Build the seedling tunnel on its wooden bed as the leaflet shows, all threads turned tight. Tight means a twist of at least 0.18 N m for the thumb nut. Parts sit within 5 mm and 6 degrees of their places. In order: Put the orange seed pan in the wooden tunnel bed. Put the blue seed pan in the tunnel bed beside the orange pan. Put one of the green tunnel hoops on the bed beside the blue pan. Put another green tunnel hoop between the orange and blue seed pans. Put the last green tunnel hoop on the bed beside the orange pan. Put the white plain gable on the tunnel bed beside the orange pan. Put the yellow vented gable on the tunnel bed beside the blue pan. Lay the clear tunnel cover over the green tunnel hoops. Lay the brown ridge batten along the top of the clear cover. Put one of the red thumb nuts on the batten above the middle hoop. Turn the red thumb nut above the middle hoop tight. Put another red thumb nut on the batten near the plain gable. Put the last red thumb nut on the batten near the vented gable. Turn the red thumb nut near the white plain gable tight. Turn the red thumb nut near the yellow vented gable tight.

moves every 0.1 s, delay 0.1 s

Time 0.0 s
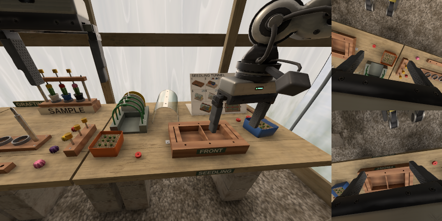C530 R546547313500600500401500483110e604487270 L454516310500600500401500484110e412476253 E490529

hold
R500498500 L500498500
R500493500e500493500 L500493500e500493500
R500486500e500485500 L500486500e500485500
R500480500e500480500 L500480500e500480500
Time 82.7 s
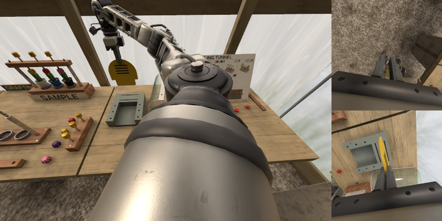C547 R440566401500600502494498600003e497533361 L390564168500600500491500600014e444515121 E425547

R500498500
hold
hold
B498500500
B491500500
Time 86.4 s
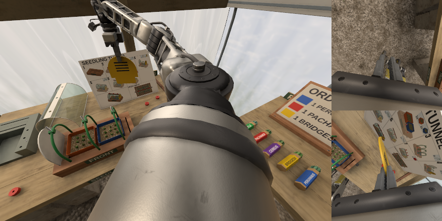C547 R441563401500600502494498600003e499532362 L390564169500600500491500600014e439515123 E425547

B526498424
B525498427
B524498432
B521499439
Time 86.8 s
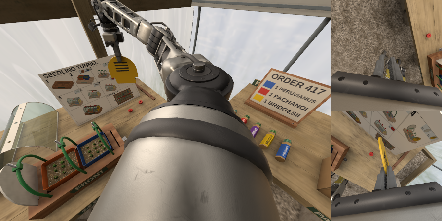C547 R441563401500600502494498600003e497532361 L390564169500600500491500600014e444515121 E425547

B518499446
R500500499 B515499455
L501499499 B512500465
R499500499 B509500475
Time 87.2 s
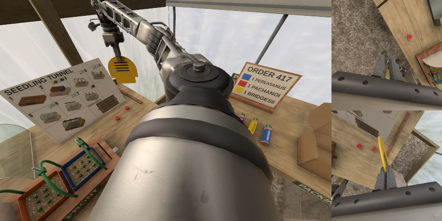C547 R441563401500600502494498600003e497532361 L390564169500600500491500600014e444515121 E425547

B505500486
R499499499 L501500498
L501500499
hold
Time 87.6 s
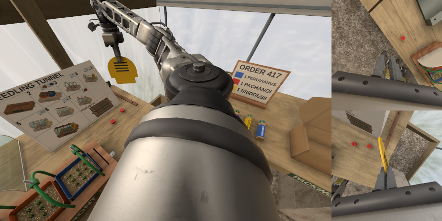C547 R440564401500600502494498600003e496532361 L390564168500600500491500600014e444515120 E425547

hold
hold
hold
R500501493500501500500
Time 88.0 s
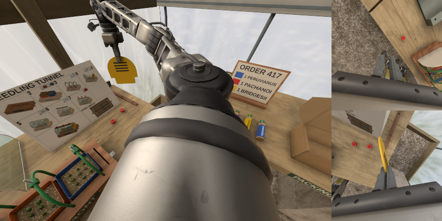C547 R440563401500600502494498600003e496532361 L390564168500600500491500600014e444515120 E425547

R499503485500503500500
R497505473500505500500
R496507461499507500500
R496508453499509500500
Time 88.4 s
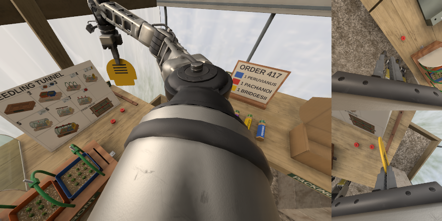C547 R439565394500600502498498600003e500534362 L390564168500600500491500600014e444515120 E425547

R495509450499510500500
R495510449499510500500
R495510449499510500500
R494509448499510500500
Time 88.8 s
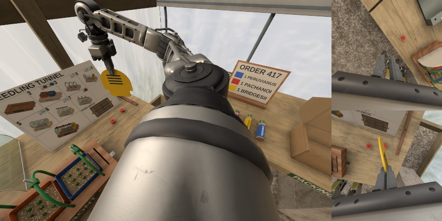C547 R437569371500600502514498599003e505537362 L390564168500600500491500600014e444515120 E425547

R494509448499509500500
R495510449499509500500
R495510449499510500500
R495509449500510500500
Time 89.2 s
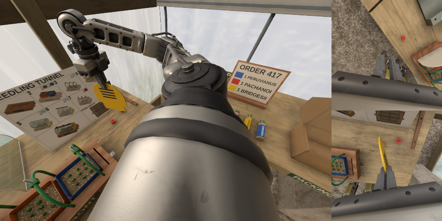C547 R435573351500600501526499597003e503539362 L390564168500600500491500600014e444515121 E425547

R495509449500510500500
R494509449499510500500e478502495
R494510450499510500500e476499494
R495509450499510501500e473502491
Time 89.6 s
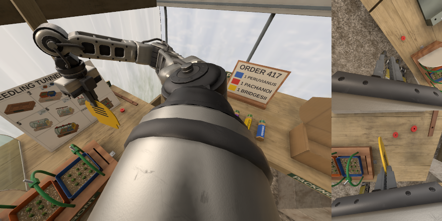C547 R433577329500600501540499592003e494542360 L390564168500600500491500600014e444515120 E425547

R495509449499509501500e469501488
R495509452500509500500e469502487
R496508457500509500500e470503485
R497506468499506500500e479501489
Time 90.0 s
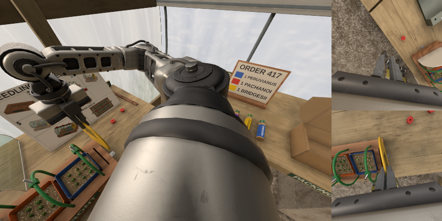C547 R431581307500600501552499585003e482543355 L390564168500600500491500600014e444515121 E425547

R498503480499504500500e487494494
R499501491
hold
hold
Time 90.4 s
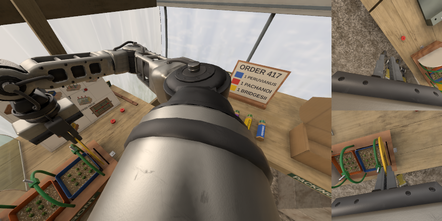C547 R430583297500600500558500581003e475542352 L390564168500600500491500600014e444515121 E425547

R503503503501500500500
R506506505
R506508504501501500500
R503508502501501500500
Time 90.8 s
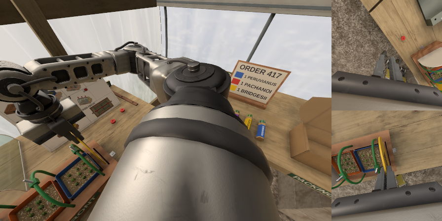C547 R432585298500600501558499581003e477542353 L390564168500600500491500600014e444515120 E425547

R501509501
R501511501
R501519501
R500527501
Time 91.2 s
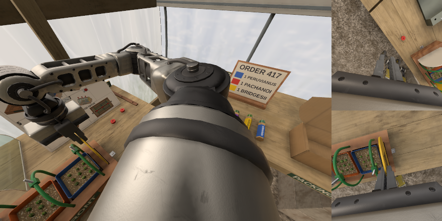C547 R432586299499600502559499581003e477543353 L390564168500600500491500600014e444515121 E425547

R500534501
R502539500
R497495502500500500500
hold
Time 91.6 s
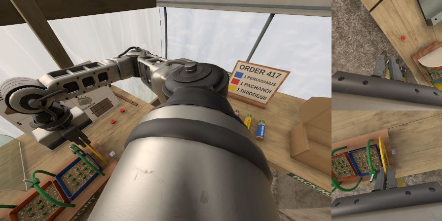C547 R432595299501600502558498581004e478546353 L390564168500600500491500600014e444515120 E425547

R499483500
hold
hold
R500493500
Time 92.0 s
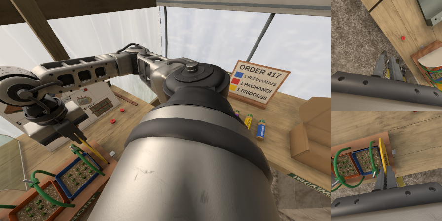C547 R431587299499600503559499581003e477543353 L390563168500600500491500600014e444515120 E425547

R500487499
R500489496499500499500
R500494493499500498500
hold
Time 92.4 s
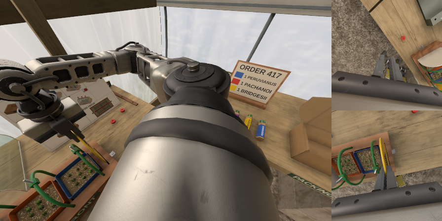C547 R431583298500600502559499581003e475542352 L390563168500600500491500600014e444515120 E425547

hold
hold
R502504502500500501500
R503508504500499502500
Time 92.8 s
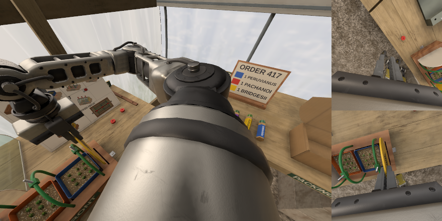C547 R431583297500600502559498581003e475542352 L390563168500600500491500600014e444515120 E425547

R503509504500499502500
R501509503
R500508501
R500507500
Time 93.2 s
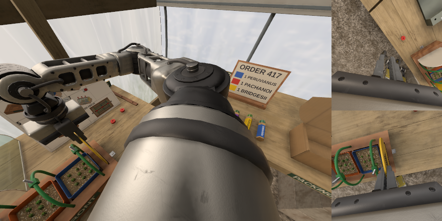C547 R432586299498600502558500581003e478543353 L390563168500600500491500600014e444515120 E425547

hold
R500501500500500501500
hold
hold
